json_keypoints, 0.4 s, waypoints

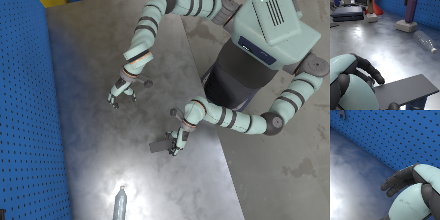R 749 -252 188, 17 30 -94, 87 -50 0, 53, tips 13 6 105, 18 72 105, 3 72 105. L 758 -41 71, 53 -43 -73, -64 -77 -1, 22, tips 15 -15 91, 14 -62 92, 5 -38 53. Camera 828 2 933, -20 -16 -97, -64 77 0
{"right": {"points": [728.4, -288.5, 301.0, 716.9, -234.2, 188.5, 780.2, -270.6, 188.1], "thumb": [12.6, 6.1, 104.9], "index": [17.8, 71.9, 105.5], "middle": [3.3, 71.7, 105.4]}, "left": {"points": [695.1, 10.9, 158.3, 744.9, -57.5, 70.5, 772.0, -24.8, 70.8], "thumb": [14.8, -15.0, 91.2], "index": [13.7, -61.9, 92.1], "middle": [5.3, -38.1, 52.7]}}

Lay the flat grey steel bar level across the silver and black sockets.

{"right": {"points": [728.2, -288.4, 301.1, 716.4, -233.9, 188.7, 780.2, -270.6, 188.3], "thumb": [12.5, 6.2, 104.9], "index": [17.8, 72.1, 105.5], "middle": [3.3, 71.9, 105.4]}, "left": {"points": [694.6, 10.8, 153.8, 749.3, -51.7, 66.2, 766.5, -31.0, 66.3], "thumb": [15.5, -26.5, 87.7], "index": [15.3, -50.5, 87.6]}}
